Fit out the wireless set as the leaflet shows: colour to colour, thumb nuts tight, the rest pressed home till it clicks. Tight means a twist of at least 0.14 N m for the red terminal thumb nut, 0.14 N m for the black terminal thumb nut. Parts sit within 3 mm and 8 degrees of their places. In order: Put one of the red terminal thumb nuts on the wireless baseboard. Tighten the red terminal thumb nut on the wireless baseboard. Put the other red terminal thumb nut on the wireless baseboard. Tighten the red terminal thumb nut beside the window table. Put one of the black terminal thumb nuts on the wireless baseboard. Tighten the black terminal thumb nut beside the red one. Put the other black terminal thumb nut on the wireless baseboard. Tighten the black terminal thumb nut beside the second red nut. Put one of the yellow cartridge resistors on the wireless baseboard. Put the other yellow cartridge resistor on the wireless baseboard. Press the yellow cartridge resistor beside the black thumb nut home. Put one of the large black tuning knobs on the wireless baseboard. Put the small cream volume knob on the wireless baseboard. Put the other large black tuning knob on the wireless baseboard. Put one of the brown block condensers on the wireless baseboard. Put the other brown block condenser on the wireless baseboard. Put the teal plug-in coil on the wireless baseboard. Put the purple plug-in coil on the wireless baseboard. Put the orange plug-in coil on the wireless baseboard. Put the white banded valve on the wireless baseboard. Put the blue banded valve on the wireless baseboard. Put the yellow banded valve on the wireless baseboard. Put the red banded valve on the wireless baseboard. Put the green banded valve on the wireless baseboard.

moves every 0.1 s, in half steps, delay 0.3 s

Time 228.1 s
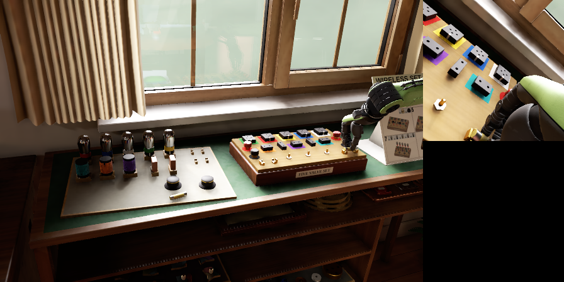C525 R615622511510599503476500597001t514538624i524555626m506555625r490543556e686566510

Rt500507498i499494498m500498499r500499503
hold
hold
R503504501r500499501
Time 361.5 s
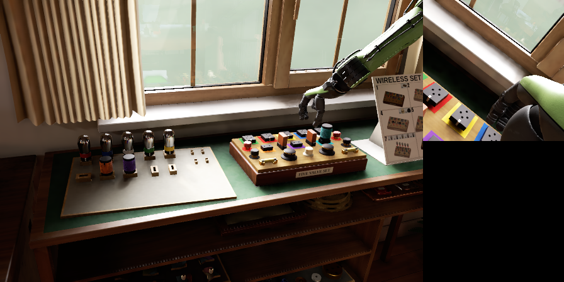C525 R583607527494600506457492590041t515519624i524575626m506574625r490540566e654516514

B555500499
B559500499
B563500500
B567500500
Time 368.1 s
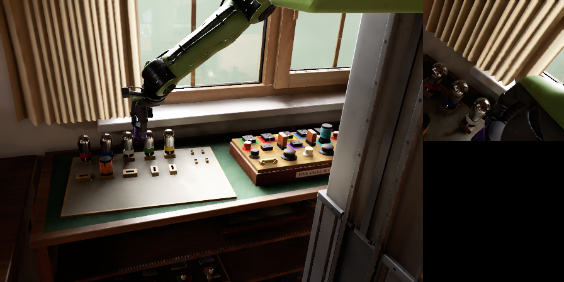C525 R454601487490599508459489590027t515526624i524568625m506568625r490543556e525513474

Rt500509498i499495499m500495499
Rm500496498
hold
hold
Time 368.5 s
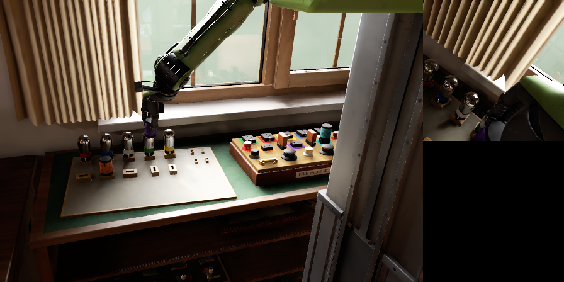C525 R460599487490599507460490591027t515526624i524568625m506568625r490543556e526504479

hold
R501500502
hold
hold
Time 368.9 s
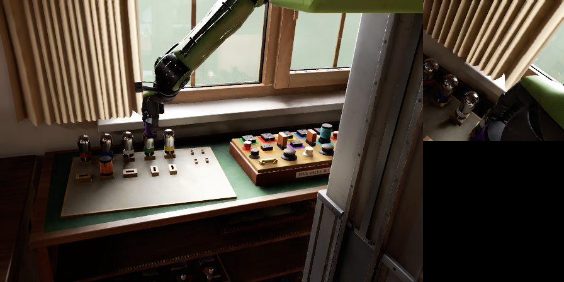C525 R460600487490599507460490591027t515526624i523568626m506568625r490543556e526504479

hold
B499500500
B492500500
B482500500
R504498499500500500500 B472500500
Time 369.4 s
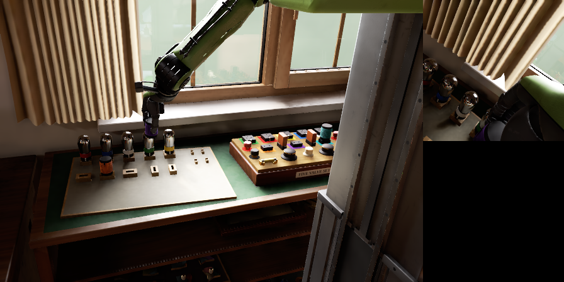C525 R460600487490599507460490591027t515526624i523568626m506568625r490543556e526504479

B464500500
B456500501
B448500501
B442500501
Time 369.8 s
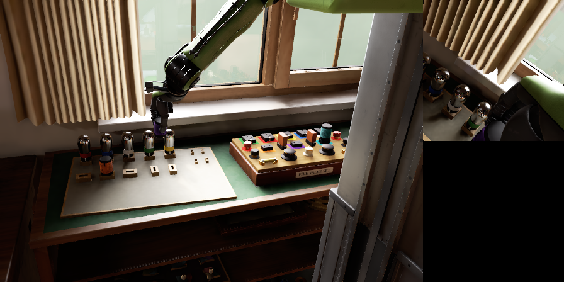C525 R468600490491599507460490591027t515526624i523568626m506568625r490543556e533504481

B438500501
B434500501
B432500501
B431500501
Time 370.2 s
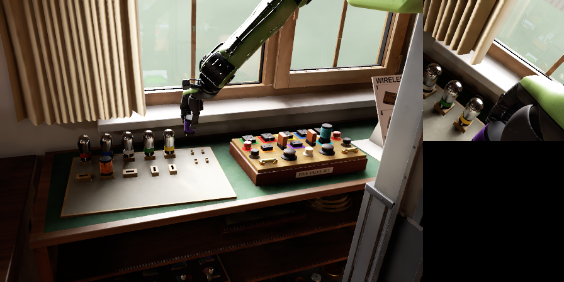C525 R490600497490599507460490591027t515526624i523568626m506568625r490543556e553504488

B432500501
B433500501
B437500501
B441500501
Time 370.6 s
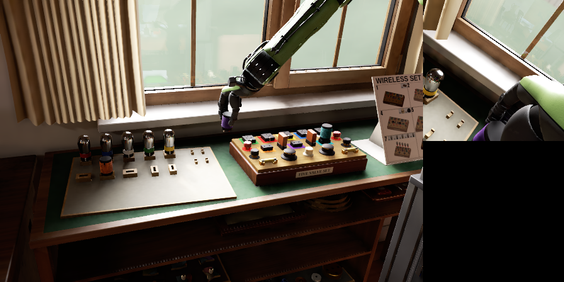C525 R519600506490599507460490591027t515526624i523568626m506568625r490543556e581504497

B447500501
B454500500
B462500500
B470500500
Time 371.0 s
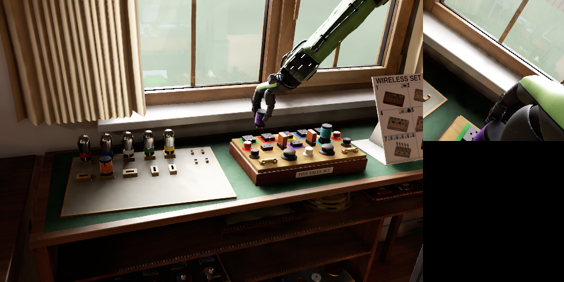C525 R544600514490599507459490591027t515526624i523568626m506568625r490543556e607504505

B478500501
B488500500
hold
hold
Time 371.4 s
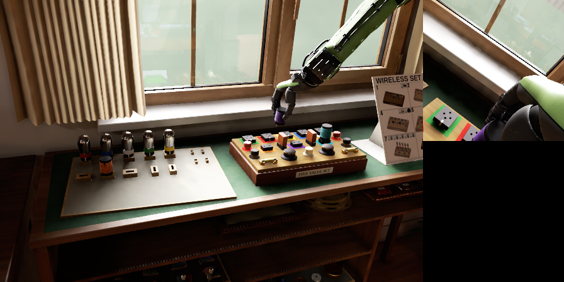C525 R559599519490599507459490591027t515526624i523568626m506568625r490543556e624504511

hold
hold
hold
R514500500501498497500
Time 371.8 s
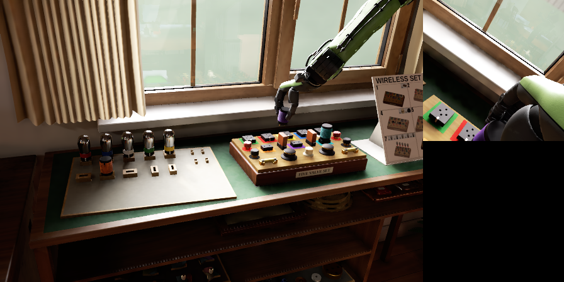C525 R560600519490599507459490591027t515526624i523568626m506568625r490543556e627504512

R524504501501496494500
R538514503499494491500
R551524505496496491500
R551540505491502494500
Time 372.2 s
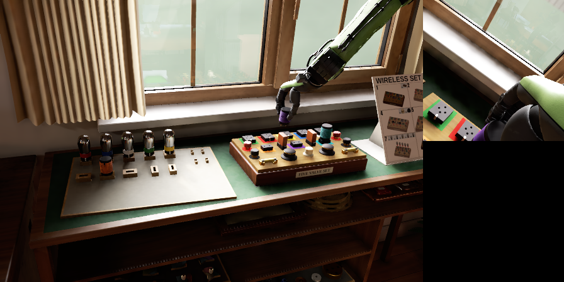C525 R562600519492599507458490590027t515526624i523568626m506568625r490543556e627504512

R538552503487508499500
R522546500489506502500
R506532498494504502500
R502516499t501512497i499493498m500495499
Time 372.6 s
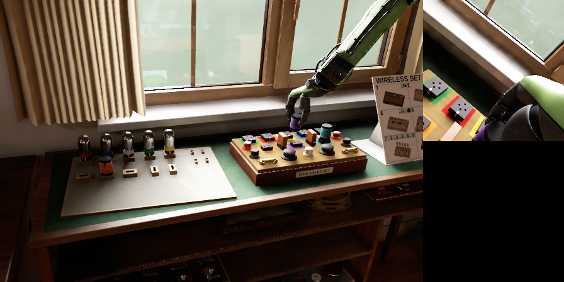C525 R572607520497600502458497590027t515526624i523568626m506568625r490543556e631504512

Rt501509498i500495498m500496499
hold
R500500500500500500500
Ri499495499
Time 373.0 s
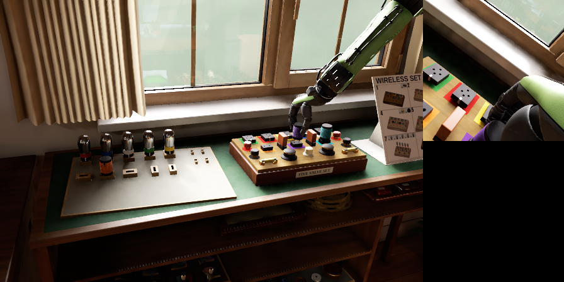C525 R574613520496600498460500592027t515526624i523568626m506568625r490543556e635510508

hold
R501500497504500495500
R499504496506498494500
R499506498504498495500
